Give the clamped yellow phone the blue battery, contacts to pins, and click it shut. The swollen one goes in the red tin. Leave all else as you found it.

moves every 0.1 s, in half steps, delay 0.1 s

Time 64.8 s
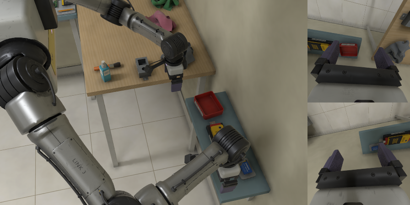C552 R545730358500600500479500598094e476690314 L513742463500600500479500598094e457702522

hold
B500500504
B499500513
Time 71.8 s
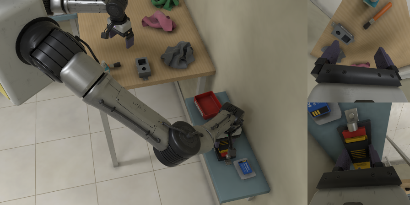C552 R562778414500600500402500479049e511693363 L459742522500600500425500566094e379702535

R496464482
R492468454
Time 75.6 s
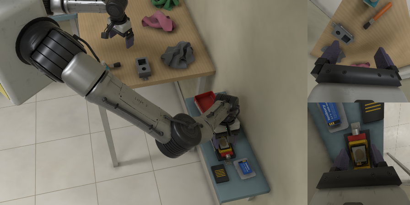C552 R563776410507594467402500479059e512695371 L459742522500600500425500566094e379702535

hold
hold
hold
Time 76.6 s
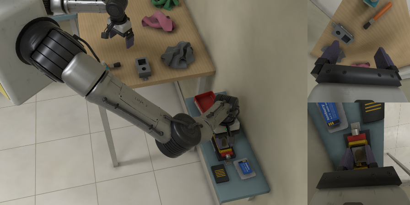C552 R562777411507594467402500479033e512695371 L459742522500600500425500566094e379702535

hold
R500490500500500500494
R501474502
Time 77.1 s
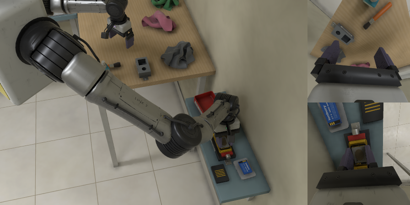C552 R563773411507594467402500479033e513693369 L459742522500600500425500566094e379702535

R484478579500496500500
R480490601500494500500
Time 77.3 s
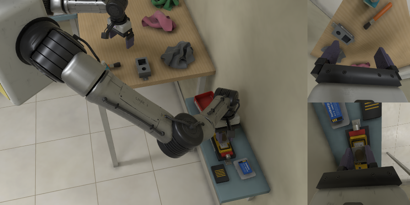C552 R561770417508594467402500478033e514694374 L459742521500600500425500566094e379702535

R478494608500494500500
R479496610500494500500
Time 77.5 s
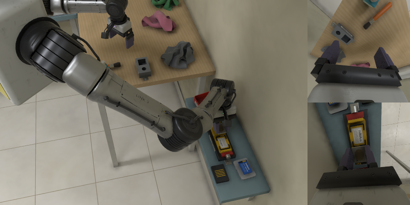C552 R558769432509594467403500475033e514697382 L459742522500600500425500566094e379702535

R479498605500494500500
R478498602500494500500
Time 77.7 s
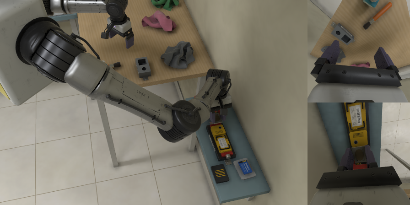C552 R557769440509594467404500473033e513698391 L459742522500600500425500566094e379702535

R480500588500494500500
R487506569
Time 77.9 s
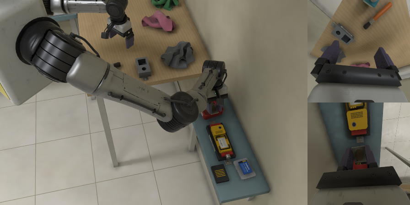C552 R554768451510594467404500471033e512699400 L459742522500600500425500566094e379702535

R491512545500498500500
R495518518
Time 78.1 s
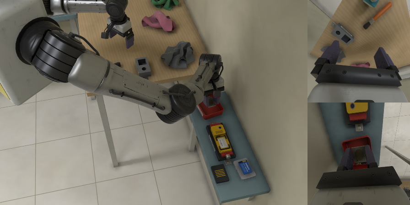C552 R553770459510594467405500470033e511700406 L459742522500600500425500566094e379702535

R499516503
hold
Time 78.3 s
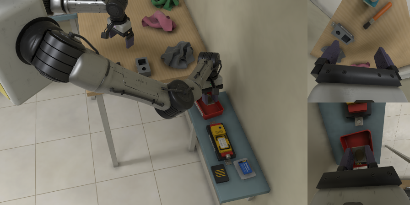C552 R553771459510594467405500470033e510700407 L459742522500600500425500566094e379702535

hold
hold
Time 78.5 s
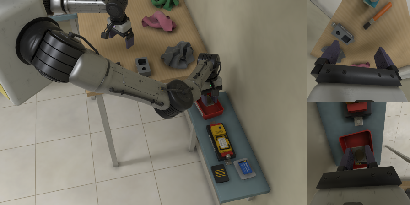C552 R553772459510594467405500470033e510700407 L459742522500600500425500566094e379702535

R501516497500498500500
R501532497500496500500
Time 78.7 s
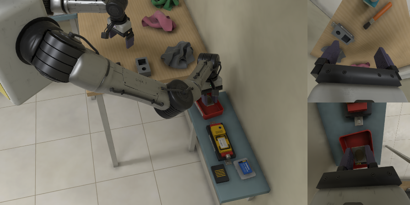C552 R553773459510594467405500469033e510701408 L459742522500600500425500566094e379702535

R501542497500494500500
R502540499500494500500
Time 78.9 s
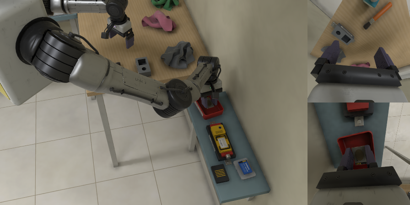C552 R553779458511594467406499467033e508702410 L459742522500600500425500566094e379702535

R504532499499496498500
R502520499501496497500
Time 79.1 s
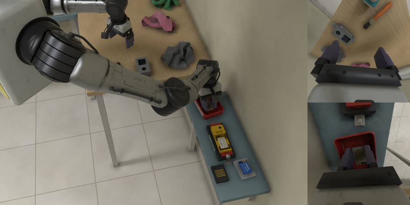C552 R553781458512594467406500466033e507702412 L459742522500600500425500566094e379702535

R500510500
hold
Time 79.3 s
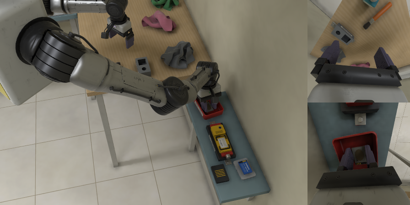C552 R553782458513594468406501465033e507703412 L459742522500600500425500566094e379702535

R500500500
hold
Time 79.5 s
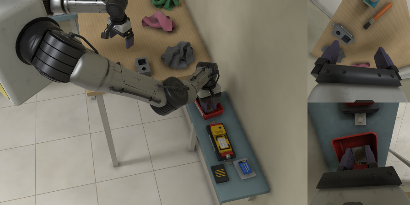C552 R553783458513594468406501465033e507703412 L459742522500600500425500566094e379702535

R500500500498500501510
R500500500498500501508
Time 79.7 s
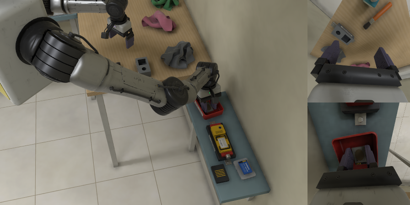C552 R553783458512594468406500465033e507703413 L459742522500600500425500566094e379702535

hold
hold
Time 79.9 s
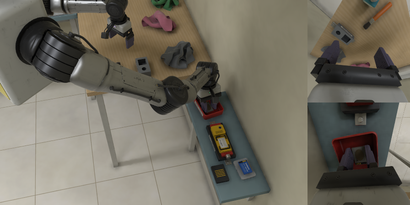C552 R553783458512594467406500465033e507703413 L459742522500600500425500566094e379702535

hold
hold
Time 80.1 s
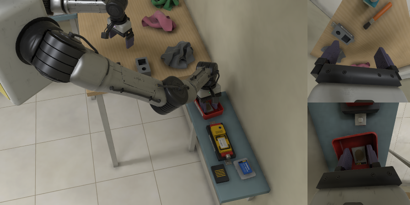C552 R553783458512594467406500465041e507703413 L459742522500600500425500566094e379702535

R500496500
R500482500
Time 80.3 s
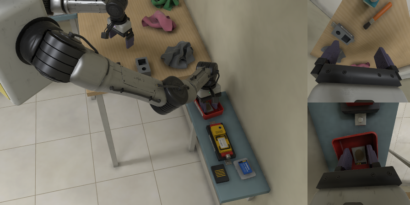C552 R553782458512594467406500465041e507703413 L459742522500600500425500566094e379702535

R501464497
R506446486e527482453
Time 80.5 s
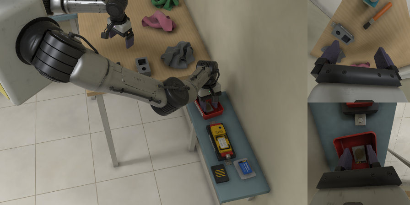C552 R553779458512594467406500465041e508702410 L459742522500600500425500566094e379702535

R513440468500502500500
R524458438
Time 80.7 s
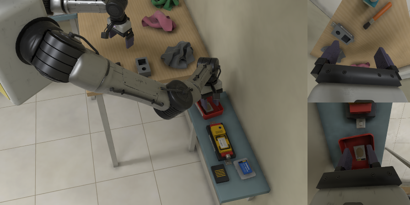C552 R555771454513594468406501465041e512700403 L459742522500600500425500566094e379702535

R532482412501502502500
R538494397501504502500
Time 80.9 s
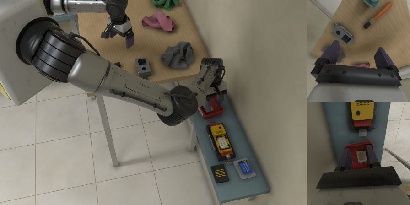C552 R558770446512594468406500466041e514698395 L459742522500600500425500566094e379702536

R540496397
R540498397500502500500
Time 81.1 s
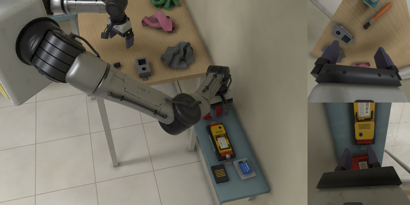C552 R562769435511594468406500467041e515696387 L459742522500600500425500566094e379702536

R540498397500502500500
R540498397500504500500
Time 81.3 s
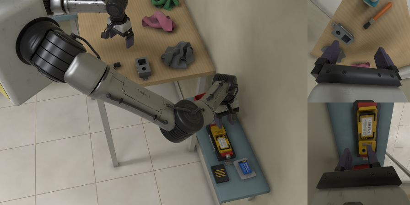C552 R567769424511594467405500468041e515694379 L459742522500600500425500566094e379702536

R538498397500504500500
R538498395
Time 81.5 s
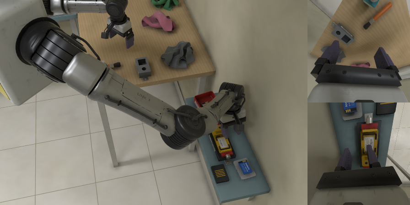C552 R571769412510594467405500469041e516691373 L459742522500600500425500566094e379702536

R538498397500502500500
R539498401500504500500
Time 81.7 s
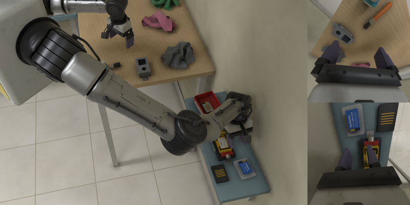C552 R575769401510594467405500470041e516689367 L459742522500600500425500566094e379702536

R534498409
R527504426500502500500
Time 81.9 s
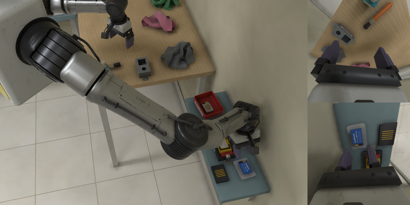C552 R579769391510594467404500471041e516687364 L459742522500600500425500566094e379702536

R520512445
R510516474
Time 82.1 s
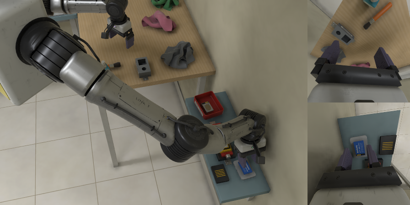C552 R581770385509594467404500472041e516687363 L459742522500600500425500566094e379702536

R503516491
R500512500499500498500
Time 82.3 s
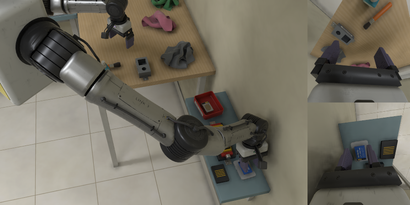C552 R582771384509594467404500472041e515687364 L459742522500600500425500566094e379702535

hold
R500500500
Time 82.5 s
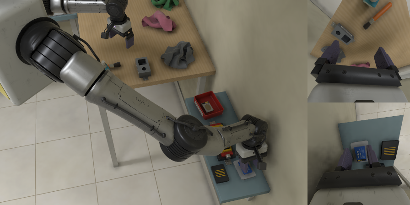C552 R582772384510594467404500472041e515688364 L459742522500600500425500566094e379702535

hold
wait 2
R499512504500500500507
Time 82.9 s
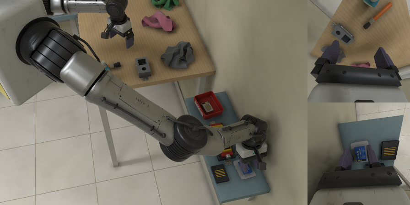C552 R582772384510594467404500472041e515688364 L459742522500600500425500566094e379702535

R497522509
R495530512
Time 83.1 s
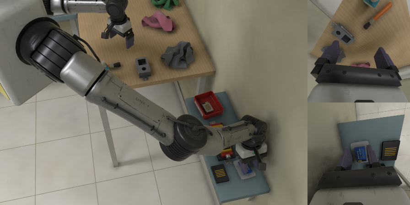C552 R581775385510594467404500472047e515689366 L459742522500600500425500566094e379702535

R498532507
R499526503
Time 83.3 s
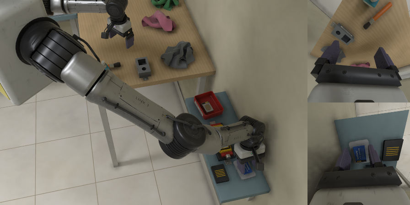C552 R581778385510594467404500472048e515691369 L459742522500600500425500566094e379702535

R501516502
R502506499500500500500
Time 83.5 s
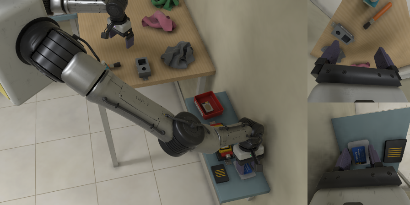C552 R581780385510594467404500472048e514693371 L459742522500600500425500566094e379702535

hold
hold
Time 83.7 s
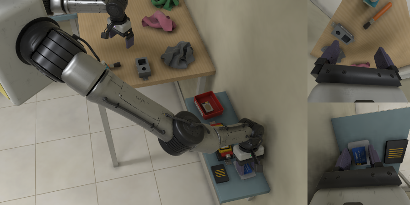C552 R581780385510594467404500472048e514693371 L459742522500600500425500566094e379702535

R500500500500500500479
hold
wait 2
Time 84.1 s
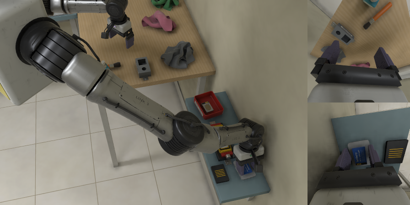C552 R581780385510594467404500472045e514693371 L459742522500600500425500566094e379702535

hold
hold
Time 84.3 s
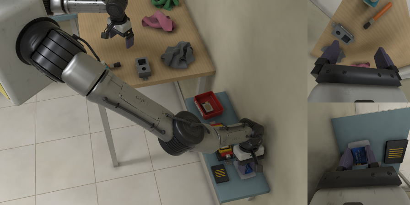C552 R581780385510594467404500472033e514693371 L459742522500600500425500566094e379702535

hold
hold
R500490500500500500493
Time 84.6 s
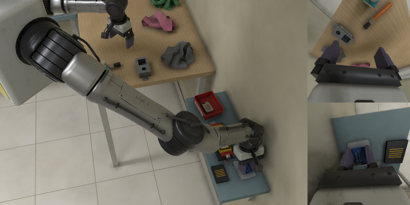C552 R581780385510594467404500472033e514693371 L459742522500600500425500566094e379702535

R500474500
R494458508
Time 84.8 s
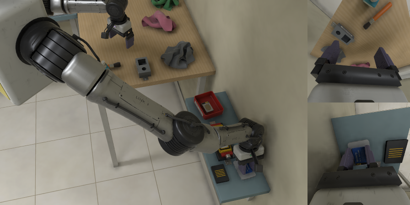C552 R581778386510594467404500472033e515691369 L459742522500600500425500566094e379702535

R485448519497502499500
R469456541494504500504
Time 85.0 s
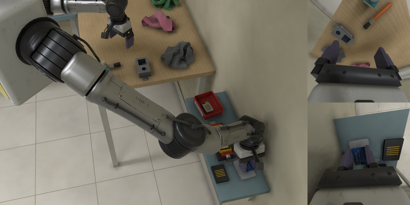C552 R580772387510594466404501472033e515688365 L459742522500600500425500566094e379702535

R451474564491506499500
R441490578489508499500e502506518
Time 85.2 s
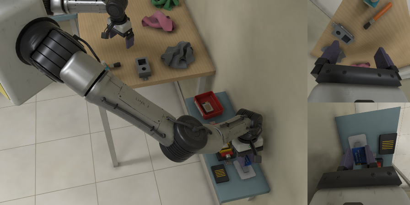C552 R575769394510592463403500474033e515688364 L459742522500600500425500566094e379702535

R441496578489506499500
R452500566491506499500
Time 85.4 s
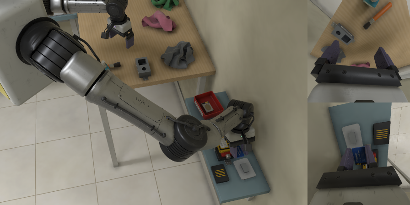C552 R570768401510591460403500476033e515689367 L459742522500600500425500566094e379702535

R464508550493504498500
R476514531496502499500
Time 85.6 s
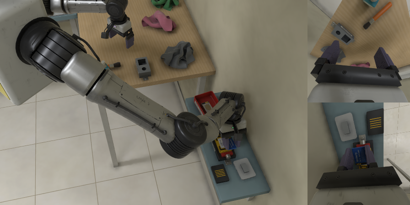C552 R564769408510590457402500478033e515691370 L459742522500600500425500566094e379702535

R488516514498502501500
R499514503
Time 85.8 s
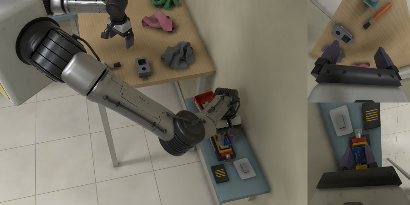C552 R563770410510589456402500478033e514693372 L459742522500600500425500566094e379702535

hold
hold
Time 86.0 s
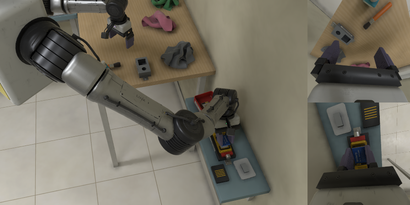C552 R563771410509589456402500479033e514693373 L459742522500600500425500566094e379702535

hold
hold
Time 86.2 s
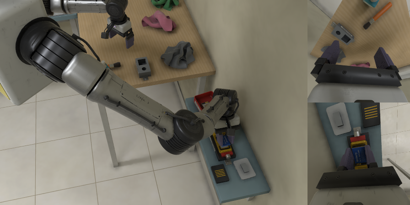C552 R563771410509589456402500479033e514693373 L459742522500600500425500566094e379702535

hold
R499508498
R499514498501500502500
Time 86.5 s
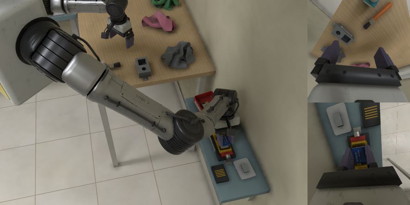C552 R563772410509589456402500479033e514693373 L459742522500600500425500566094e379702535

R499516498
R501514502
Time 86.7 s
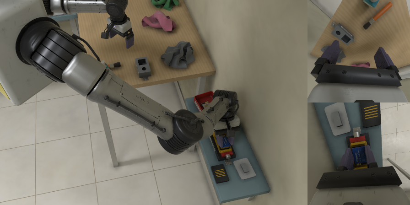C552 R563774410508589456402499479033e514694373 L459742522500600500425500566094e379702535

R500508506
R499504509502498499500
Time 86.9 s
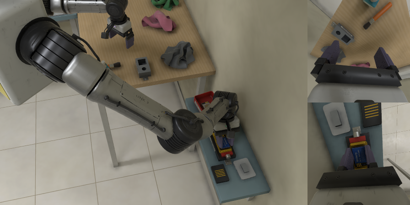C552 R563775410509589456402499479033e514695374 L459742522500600500425500566094e379702535

R499504504509498501500
R500508500514500504500
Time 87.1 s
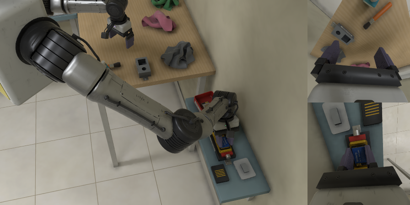C552 R563775410508591460402499478033e513695374 L459742522500600500425500566094e379702535

R500510500516500503500
R500508500513500502500
